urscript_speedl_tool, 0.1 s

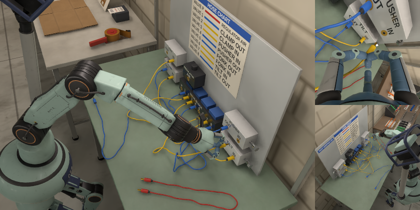R 236 950 742, 68 70 22, 59 -33 -74, 2, tips 0 -10 133, 6 3 130, -8 6 134. Base. Camera 1105, 0 70 72, 100 0 0

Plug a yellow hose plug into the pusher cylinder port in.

speedl(in_tool([0.038, 0.026, 0.056, 0.02, 0.05, -0.11]), a=5)
rq_move(255)
set_thumb([0.000, 0.000, 0.000])
set_index([0.000, 0.000, 0.000])
set_middle([0.000, 0.000, 0.000])
set_base([0.000, 0.000, 0.00])
